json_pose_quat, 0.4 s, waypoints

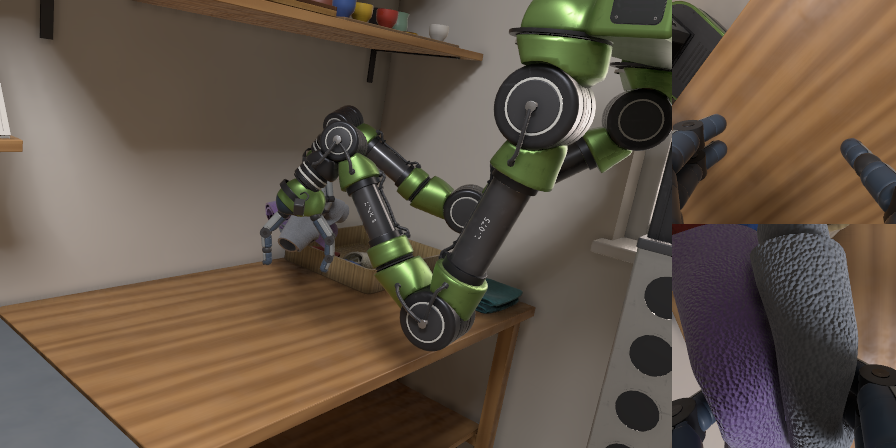R 705 22 207, 0 0 -100, -99 10 0, 27, tips 0 -26 145, 12 18 146, -12 18 146. L 462 309 193, -7 0 -100, 79 61 -5, 92, tips 0 55 146, 12 -54 147, -12 -54 147. Base. Camera -292 1094 533, 63 -74 -23, -73 -67 13
{"right": {"position": [0.705, 0.022, 0.207], "rotation": [0.001, 0.670, -0.742, 0.001], "gripper": 0.027, "thumb": [0.000, -0.026, 0.145], "index": [0.012, 0.018, 0.146], "middle": [-0.012, 0.018, 0.146]}, "left": {"position": [0.462, 0.309, 0.193], "rotation": [0.031, -0.441, -0.897, 0.015], "gripper": 0.092, "thumb": [0.000, 0.055, 0.146], "index": [0.012, -0.054, 0.147], "middle": [-0.012, -0.054, 0.147]}, "base": [0.000, 0.000, 0.000]}

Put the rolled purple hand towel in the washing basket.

{"right": {"position": [0.705, 0.021, 0.208], "rotation": [0.000, 0.669, -0.743, 0.001], "gripper": 0.012, "thumb": [0.000, -0.019, 0.143], "index": [0.012, 0.012, 0.144], "middle": [-0.012, 0.011, 0.144]}, "left": {"position": [0.462, 0.308, 0.193], "thumb": [0.000, 0.056, 0.146]}, "base": [0.000, -0.012, 0.000]}
